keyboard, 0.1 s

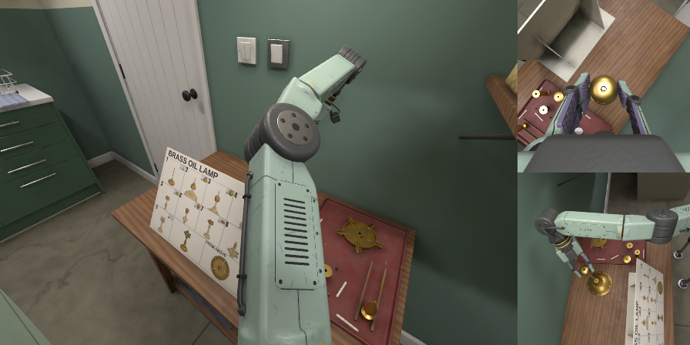R 99 309 594, -51 86 0, 0 0 100, 45. Base. Camera 614, 0 59 81, 100 0 0

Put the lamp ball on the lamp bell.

> x9
